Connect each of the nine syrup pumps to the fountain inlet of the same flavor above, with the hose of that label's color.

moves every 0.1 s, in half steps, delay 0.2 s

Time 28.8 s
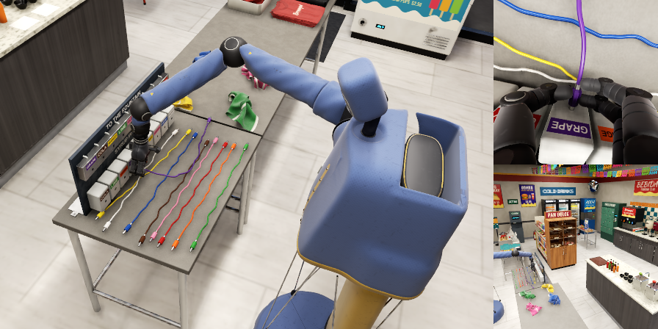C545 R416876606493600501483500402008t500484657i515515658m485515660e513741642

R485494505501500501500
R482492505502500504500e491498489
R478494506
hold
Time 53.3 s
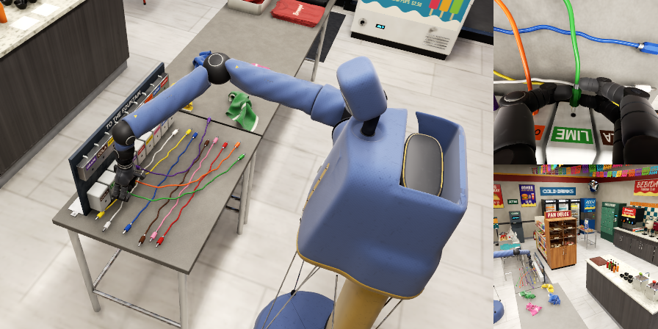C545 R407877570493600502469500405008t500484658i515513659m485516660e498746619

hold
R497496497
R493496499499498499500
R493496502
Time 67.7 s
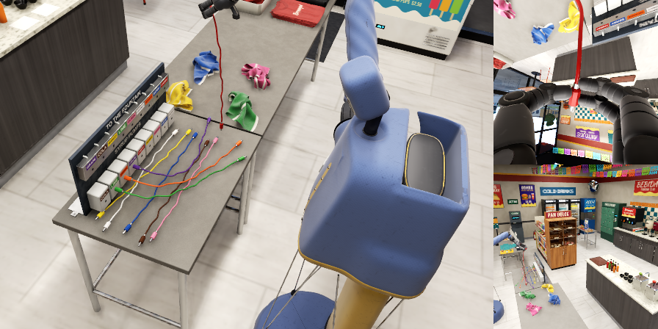C545 R483721677452568555425500434008t500483657i515513659m485514660e621669673

R453498329496494496500e412426430
R451502327e406432425
R450502329494496497500e403438419
R450504326494494497500e401446412
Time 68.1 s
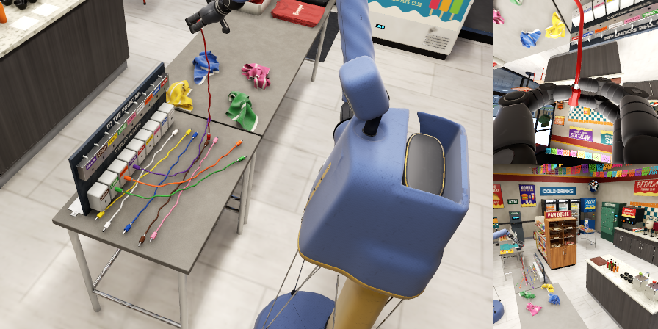C545 R473719641451569553427501431008t500483657i515513659m485514660e602650656

R451502327494494497500e403452408
R451502327496494496500e401458401
R450500329496496496500e404466395
R448502327494496497500e405474391
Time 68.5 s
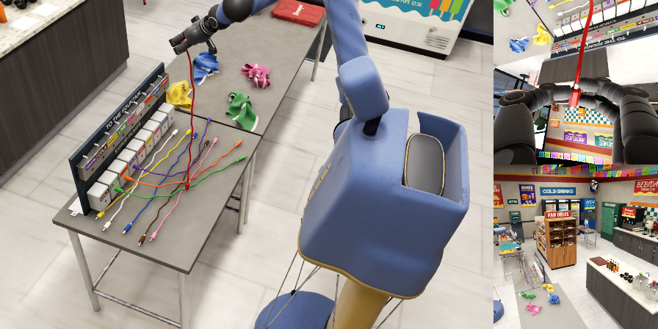C545 R462720604451572549430501429008t500483657i515513659m485514660e581637633

R450502326494494497500e410480388
R451502330494494497500e416486388
R454502339e422494388
R458502353496496499500e453480375
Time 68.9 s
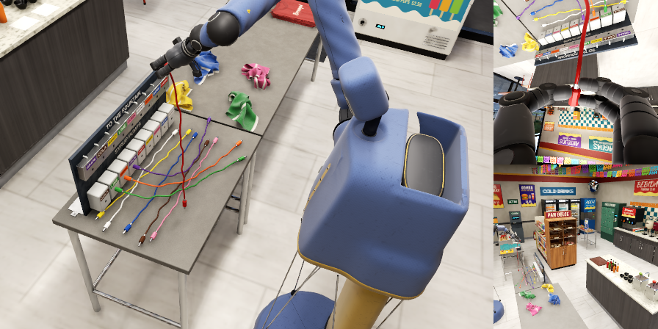C545 R451721568451574546432501427008t500483657i515513659m485514660e562631606

R464502369497494497500e497458352
R474498393e521456358
R482496414497496500500e508480401
R483496440e490498447
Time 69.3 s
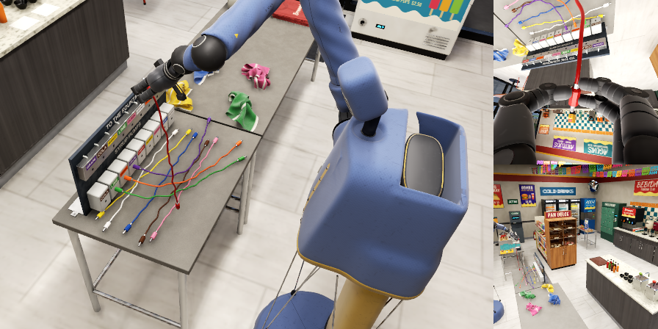C545 R444722539452576544433501425008t500483657i515513659m485514660e559624575

R485498464
R491500480
R498498490
hold
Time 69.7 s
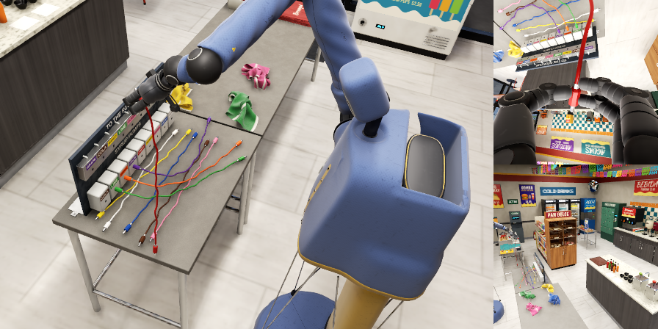C545 R440722530451576543434500425008t500483657i515513659m485514660e557624566

hold
R504498496499500499500
hold
hold
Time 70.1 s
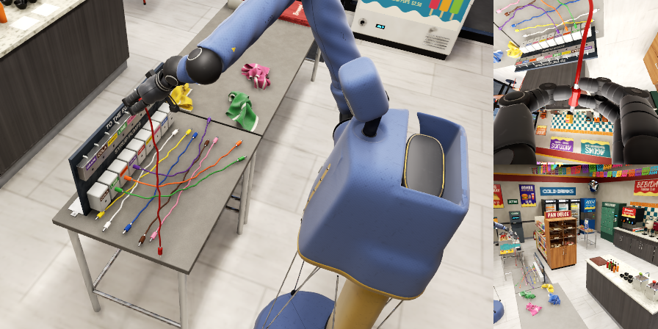C545 R441722529451576542434500424008t500483657i515513659m485514660e557624566

hold
R503520497
R503546497
R500570497e465522502
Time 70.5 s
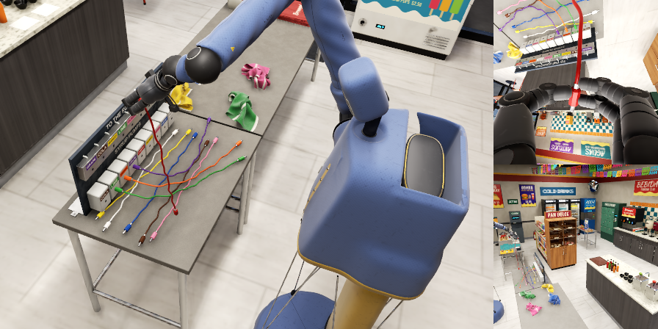C545 R441724530452577542434500425008t500483657i515513659m485514660e556624567

R501582501e460524504
R502584518500498500500e461526524
R501578540499494499500e467528549
R502568574496492496500e480526585
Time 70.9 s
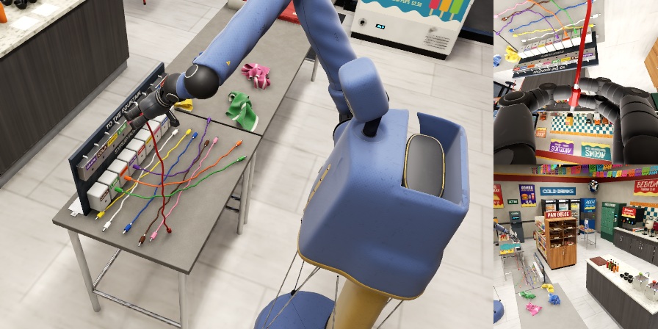C545 R440741532451577542435500424008t500483657i515513659m485514660e549629568

R503554605494490492500e496526615
R503552619493488490500e504530630
R503556619493488490500e507538633
R503564613493488490500e506544627
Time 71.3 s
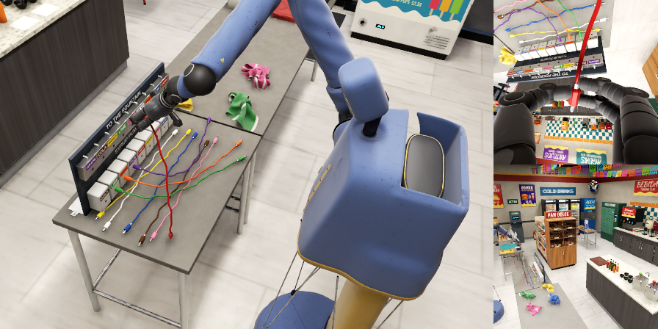C545 R440755552452580536440500420008t500483657i515513659m485514660e547634590

R503570607491490489500e506550619
R504576600491490486500e505558612
R504580597491490486500e502562606
R506586596491492486500e500566599
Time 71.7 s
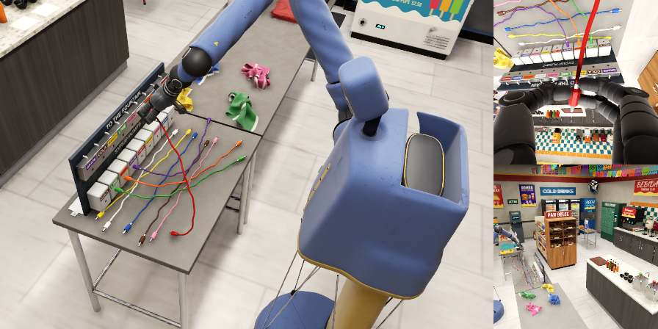C545 R440771576457586527447500415008t500483657i515513659m485514660e549644616

R507592592492492485500e495568589
R507598583491490483500e492572578
R506602578491492483500e488574568
R505606568491492483500e480576559
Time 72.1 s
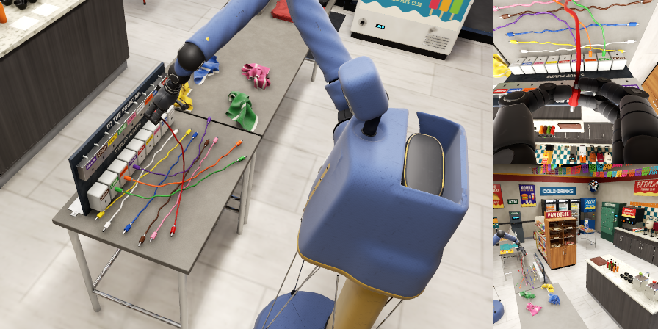C545 R441792596466592518453500412008t500483657i515513659m485514660e548658634

R505612559492490485500e473578549
R503618549494490486500e466580539
R503624541494490486500e458582529
R501626528494490486500e451586520
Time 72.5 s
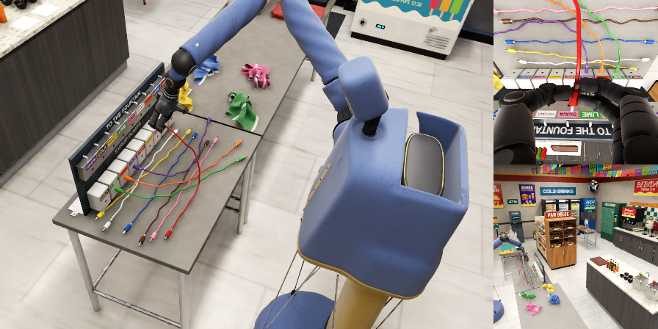C545 R442817610477597511459500409008t500483657i515513659m485514660e543674644

R499626518495490487500e448586511
R497628509495488490500e445588503
R496628504495488490500e443590496
R485624505497490492500e439596489
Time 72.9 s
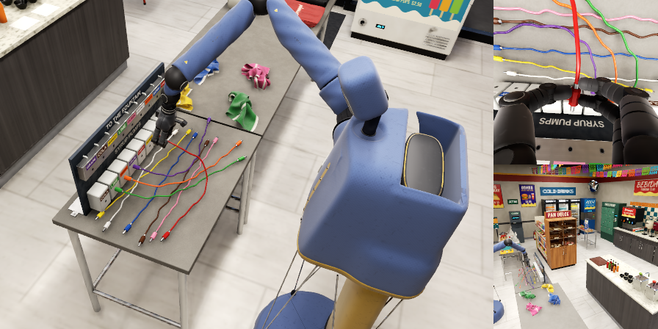C545 R442846615486599505467500406008t500483657i515513659m485514660e532691646

R469616509498492493500
R452592516e456610500
R441564521500498500500e476616516
R448534520e489594517
